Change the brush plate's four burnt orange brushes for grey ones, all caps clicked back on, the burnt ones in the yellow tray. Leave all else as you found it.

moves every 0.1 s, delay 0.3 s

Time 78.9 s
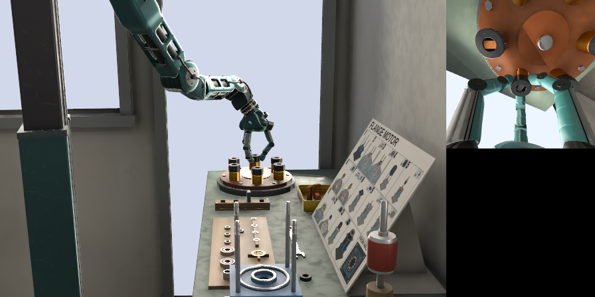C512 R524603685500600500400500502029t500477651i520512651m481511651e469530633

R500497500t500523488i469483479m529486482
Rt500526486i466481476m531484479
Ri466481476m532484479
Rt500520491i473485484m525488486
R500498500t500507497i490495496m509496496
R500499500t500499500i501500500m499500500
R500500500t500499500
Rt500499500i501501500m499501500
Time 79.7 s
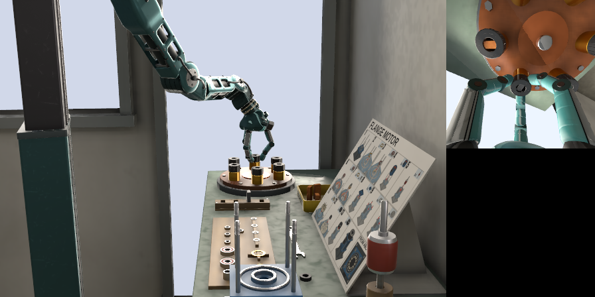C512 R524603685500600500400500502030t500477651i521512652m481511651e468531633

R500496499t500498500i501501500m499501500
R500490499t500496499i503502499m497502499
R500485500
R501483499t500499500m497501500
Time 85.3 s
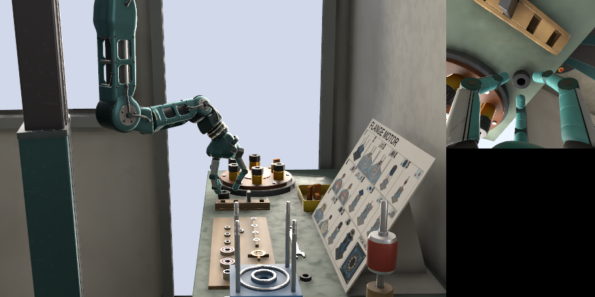C512 R499610631501600500400501500048t500468652i528516652m472516652e432548586

R532477532500489500500t500502500i498499500m502499500
R535485535500488500500t500503499i497498499m503498499
R536491536500488500500t500507497i491495496m509495496
R536495535500488500500t500501501i500500501m500500501
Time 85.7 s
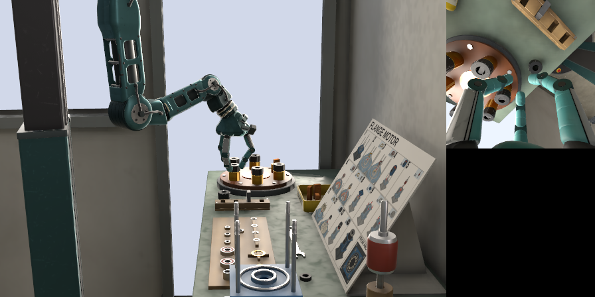C512 R507595640501600500401501488030t500477652i520512651m480512651e439549592

R536498536500488500500t500501500i499499500m501499500
R536501536500488500500t500505498i493496497m507496497
R536504536501489499500t500501500i499500500m501500500
R535508535501489499500t500505499i494497498m506497498
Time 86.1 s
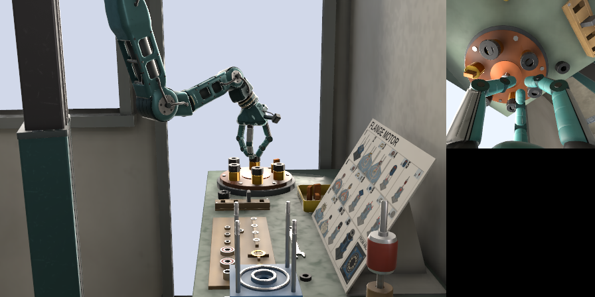C512 R523592655500600500405500470020t500481651i516509651m484509651e455545606

R530511530501491499500t500497502i503502502m497502502
R524513523501494499500t500496502i505503503m495503503
R513516513
R504516504501499500500t500501501i501501502m499501502
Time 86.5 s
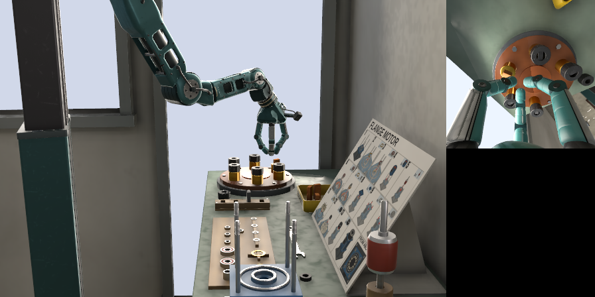C512 R538595670500600499411499454013t500484650i512507650m488507650e470537619

R499513500t500505500i497498500m503498500
R499508499i496497500m504497500
R499504500t500505500i495497500m505497500
Rt500501499i498499499m502499499
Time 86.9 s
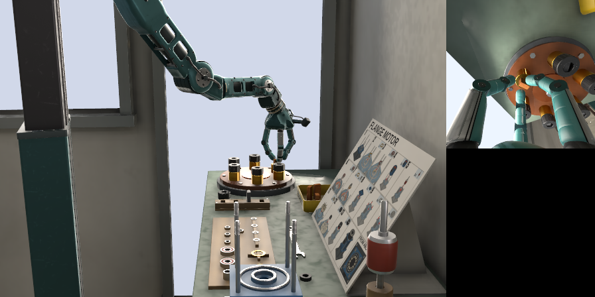C512 R543601675499600500413499451022t500481653i517510653m483510653e478530625

R500501500t500507497i492495496m508495496
Rt500511494i486492491m514492491
Rt500515493i481489488m519489488
R500495500t500512494
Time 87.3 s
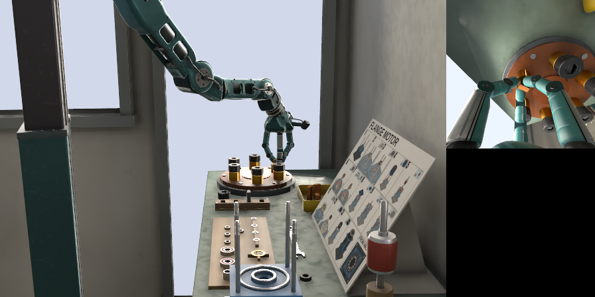C512 R543602675500600500413500451012t500487652i512507652m488507652e478530625

R500488500
R500482500t500510495
R500477499t500509495
R502477493500504500500i483491489m517491489
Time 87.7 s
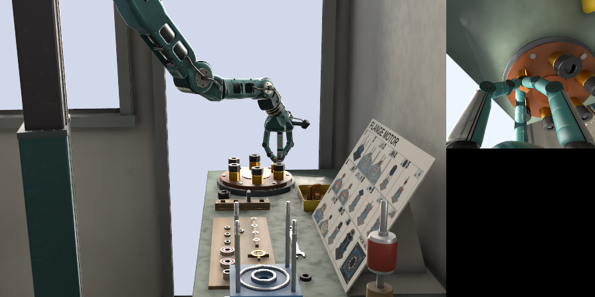C512 R543601675500600500413500451005t500492650i511506651m489506651e478530625

R505481485500509499500
R508486475500514499500t500508495i484491490m516491490
R511490465500518500500i484492490m516492490
R514493460500519500500
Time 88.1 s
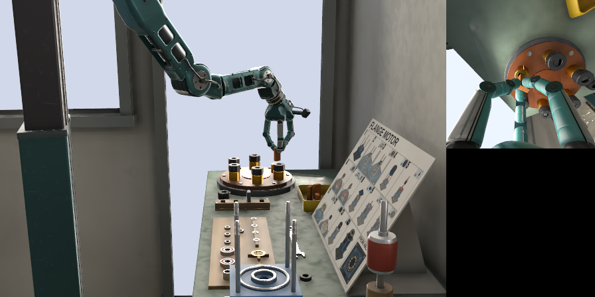C512 R544592673501600501411501454006t500491650i511506651m489506651e477532623

R514496458500519500500t500509495i483491489m517491489
R514498458500520499500t500510495i482491489m518491489
R514499458499520499500i482491488m518491488
R514500459500519499500i482491488m518491488
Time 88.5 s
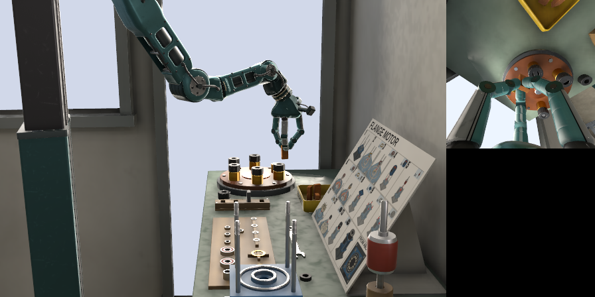C512 R549588658501600501402502479006t500491650i511506651m489506651e476535618

R514502458500519499500i482491489m518491489
R514503458500519499500t500509495i482491489m518491489
R514505459500520500500i483491489m517491489
R513507459500520500500i483492490m517492490
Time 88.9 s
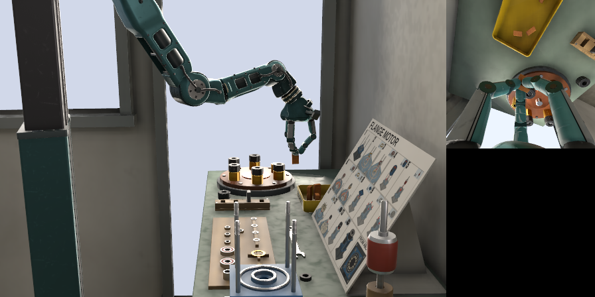C512 R554588640503600501400503508005t500492650i510506651m489506651e476536611

R514509460500519499500i483492490m517492490
R513513463501519499500i483492490m517492490
R511517468501519499500i483492490m517492490
R507516478500517499500i483492490m517492490
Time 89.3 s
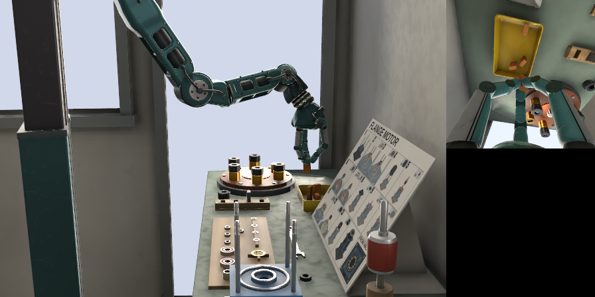C512 R560590622504600501407503537005t500491650i510506651m489506651e479536606

R503513489500515499500t500508495i483492490m517492490
R501508497500510499500i483492490m517493490
Ri483493490m517493490
Rt500509495i482492489m518492489
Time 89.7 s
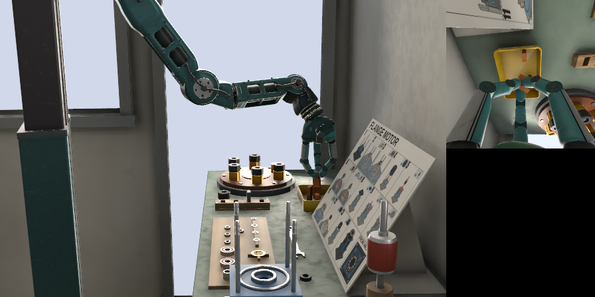C512 R564597610505600501420503560006t500491650i511506651m489506651e483534603

Rt500510495i481492489m519492489
Ri481492488m519492488
R500506501i481492488m519492488
R500513502i481492489m519492489
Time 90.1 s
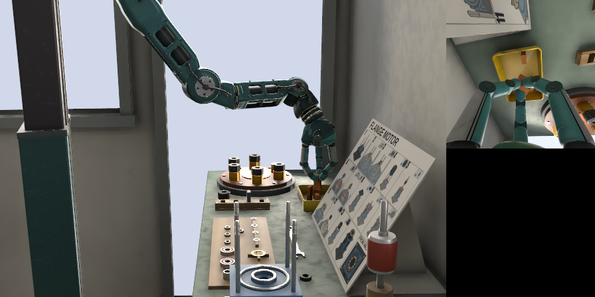C512 R564598609506600501424504565006t500491650i510506651m489506651e484533603

R500517502t500509495i482492489m518492489
R500517501i482493489m518493489
R500515500500500500500i482493489m518493489
R500512500t500508496i484494491m516494491
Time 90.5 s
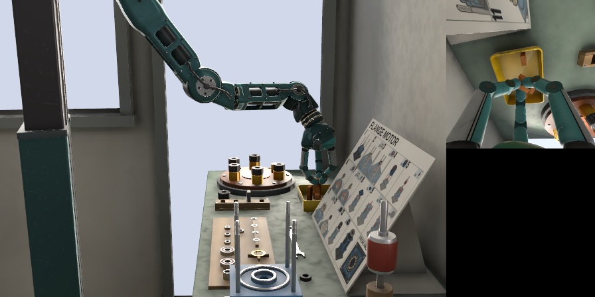C512 R564602610506600501424504565005t500492650i510506651m489506651e485533604

R500509499t500504498i492497496m508497496
R500505499t500499500i500500501m500500501
R500502500t500499500i501500500m499500500
Rt500498500i501501500m499501500
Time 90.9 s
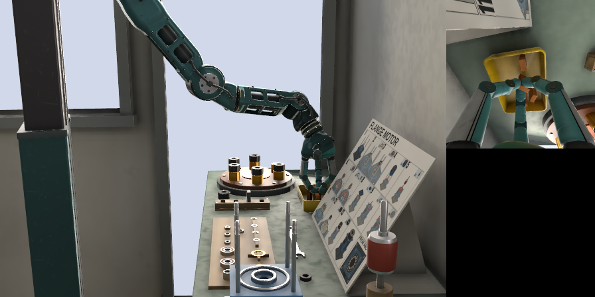C512 R564608610505600501424504565006t500491650i511506651m489506651e487531604

Rt500498500i502501499m499501499
R500501500t500496499i503502499m497502499
Rt500491501i508505500m492505500
Rt500490502i507504501
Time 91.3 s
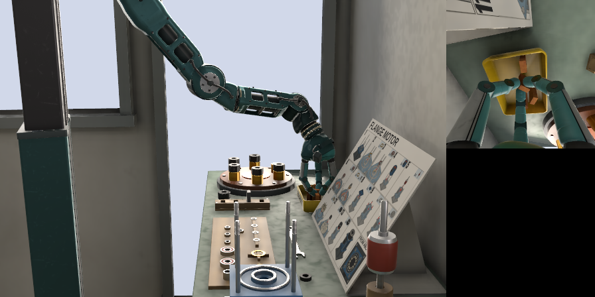C512 R564609610506600501424504565010t500489650i512507652m487507652e487531604

R500497500m495503501
R500493500t500496501
R500489500m500500501
R500486500t500501500
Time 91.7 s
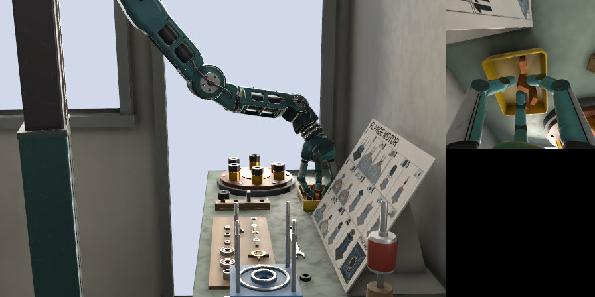C512 R564609610505600501424504565027t500480652i519511652m481511652e487531604

R491486499500506501500t500501500
R480488498501513502500t500505498i494497498m506497497
R468492498501518501500t500502500i498499500m503498500
R458495497500520501500t500503499i496498498m505497498
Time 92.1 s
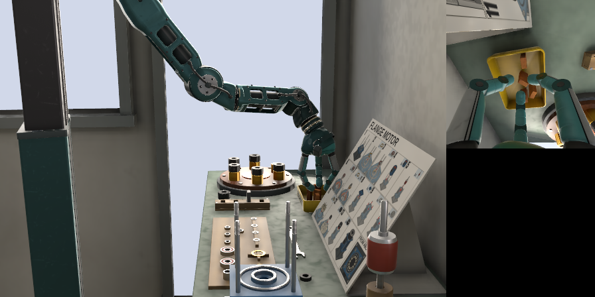C512 R564604610506600501425504566029t500478652i520512652m480512653e486532604

R452498496500520502500t500498501i502501501m498501501
R452500496500519502500t500501500i498499500m502499500
R453502496500519502500t500507497i491495496m509495496
R453502496500520502500t500499501i501501501m499501501
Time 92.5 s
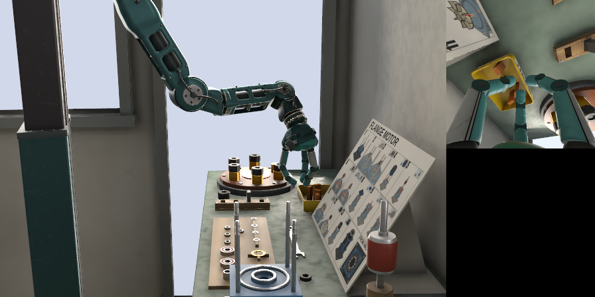C512 R549601609504600501445502583021t500481651i517510651m484509651e476538603

R454502496500520502500i502501502
R457503496500520502500t500495502m495503503
R466503497500519502500
R477502498500519503500
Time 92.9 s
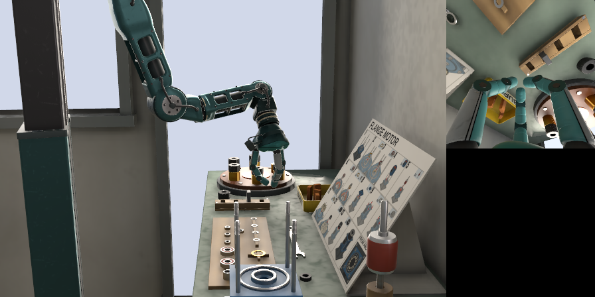C512 R528601607503600500471501596016t500483651i514508650m487508651e462544600

R489501499500514502500
hold
R500500500
hold
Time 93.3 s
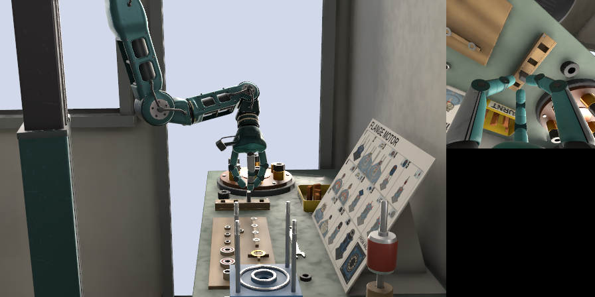C512 R515602606501600500499500600023t500480652i517510653m483510653e454547598

hold
R500504500
R500509500
R500511500
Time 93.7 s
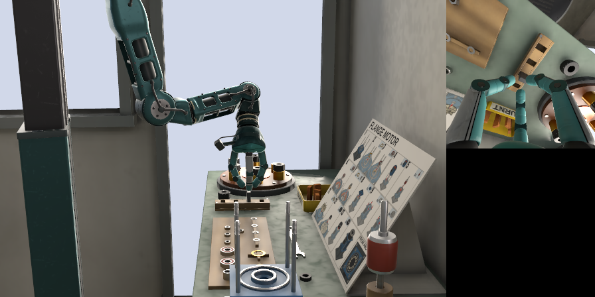C512 R515602606500600500501500600023t500480652i517510653m483510653e454546598

R500512500t500501500i499499500m501499500
R500510500t500505500i495497500m505497500
R500507499
R500504500t500505501i495497500m505497500
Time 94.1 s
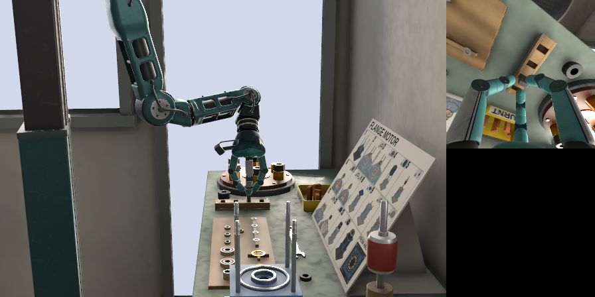C512 R515606606500600500501500600023t500480652i517510653m483510653e454546598

R500502500t500501500i498499499m502499499
Rt500504498i493496496m507496496
Rt500509495i487492492m513492492
Rt500513493i482490489m518490489
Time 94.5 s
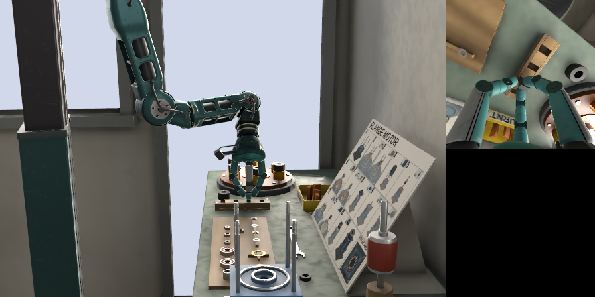C512 R515608606500600500501500600013t500485653i513507653m488507653e454546598

R500496500t500511493i481489487m519489487
R500490500t500509495
R500485500
R499483500t500508496
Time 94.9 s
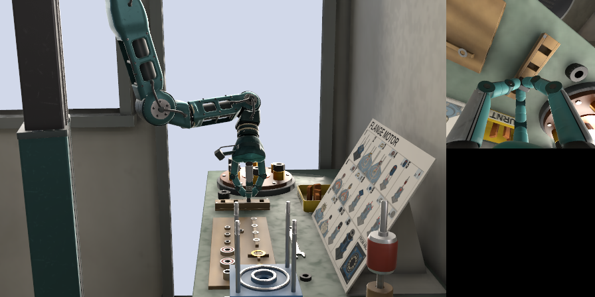C512 R515608606500600500501500600006t500491650i511506652m490506652e454546598

R501482502500496501500
R502482506500491501500
R505483512500486500500
R507485518500483500500
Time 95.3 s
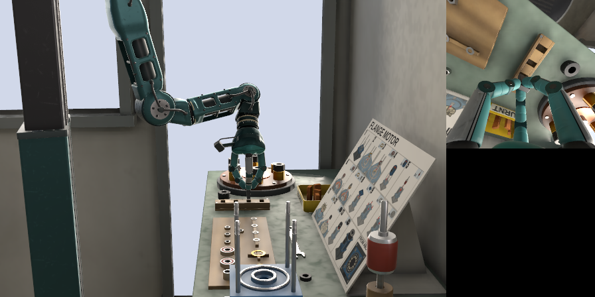C512 R515602606500600500500500600005t500491649i510506651m490506651e454547598

R509486522500481500500
R510488524500480500500
R510490524500481500500
R509492524501481500500
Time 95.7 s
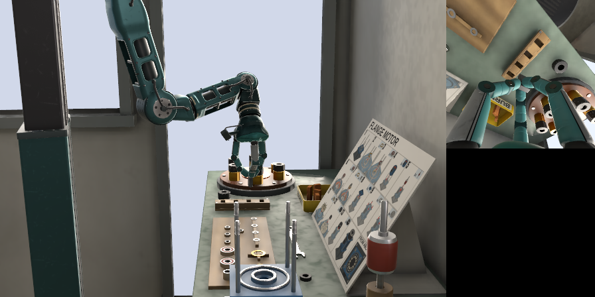C512 R517595612500600500478500598005t500491649i510506651m490506651e455546600

R510492525501480500500
R510493526500480500500
R510494526500481500500
R510495526501481500500
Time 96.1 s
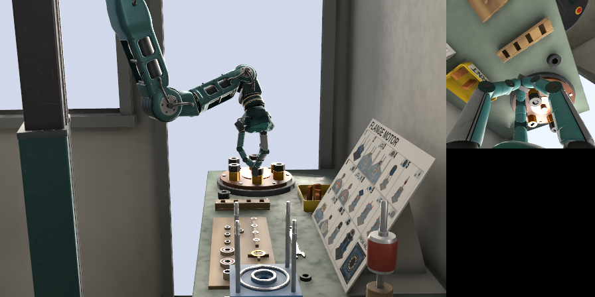C512 R522591623500600500451500587005t500491649i510506651m490506651e458545603

R510496525501481499500i481490488m519490488
R510496525500481499500i481490488m520490488
R510496526500481500500i480490488m520490488
R510497526501480500500i480490488m520490488
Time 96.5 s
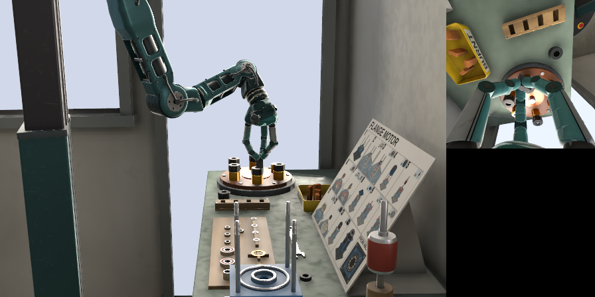C512 R526588634499600500428500569005t500491649i510506651m490506651e461543608

R510498526501480500500i480490487m520490487
R510498526501481500500t500507496i480491487m520491487
R510498526501481500500i481491488m519491488
R510499526500481499500i481491488m519491488
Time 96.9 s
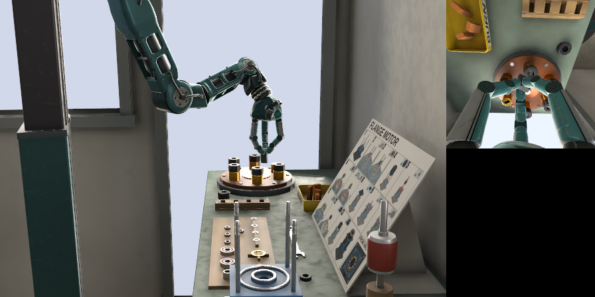C512 R531587645500600500411500545005t500491649i510506652m490506652e464541612

R511500526500481499500i481491488m519491488
R510502526501481500500i481491488m519491488
R510503526501480500500i481491488m519491488
R510503525501480500500i481491488m519491488
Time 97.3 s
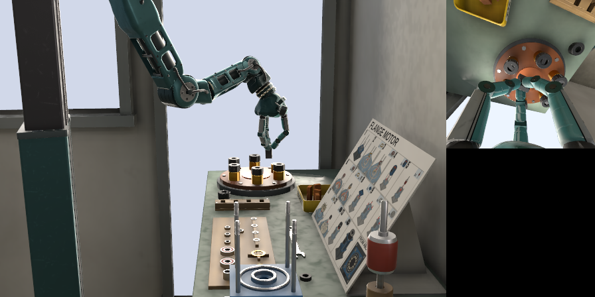C512 R535586656500600499402500518006t500491649i511506651m490506652e468538617

R510505524501481500500i481491488m519491488
R509508522501481499500i481491488m520491488
R507510518501481499500i481491488m520491488
R505510512501481500500t500506497i481491488m520491488
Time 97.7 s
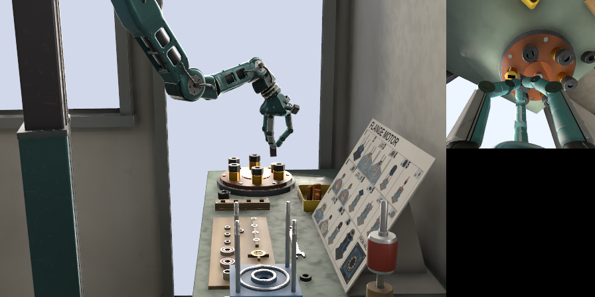C512 R540588668499600500401499488006t500491649i511506651m490506652e473535622

R503509506501483500500i480492488m520491488
R501507502500486500500i481492488m520492488
R500504501500491500500i481492488m519492488
R500501501501496500500i481492489m519492488
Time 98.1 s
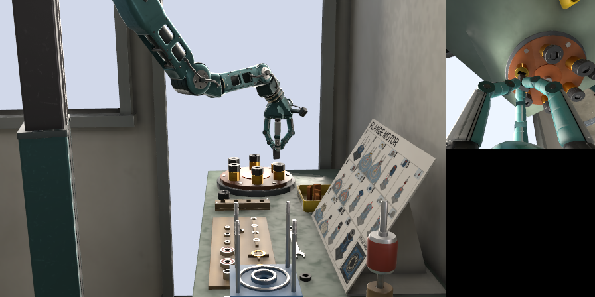C512 R543592674500600500408499461006t500491650i511506651m490506652e476531625

Ri481492488m519492488
Ri481492488m519492488
Rt500506497i481492488m519492488
R500502499i481492488m519492488
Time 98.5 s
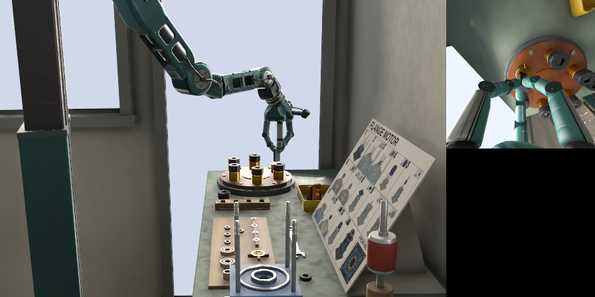C512 R543593675500600500413500451006t500491650i511506652m490506652e477531624

R500505498i481492488m519492488
R499507498i481493489m519493488
R499508499i481493489m519493488
R500510500i481493489m519493488
R500513500i481493488m519493488
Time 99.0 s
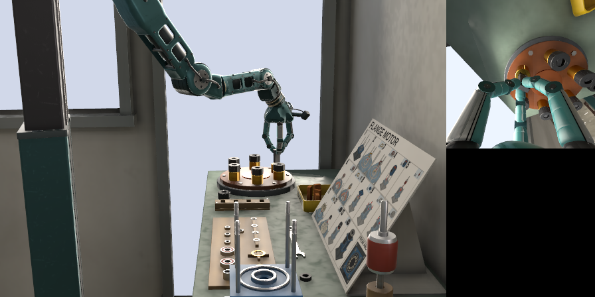C512 R543595675500600500413500451006t500491650i511506651m490506652e477531624

R500513500i481493488m519493488
R500512500i480492488m520492488
R500508500i480492488m520492488
Ri480492487m520492487
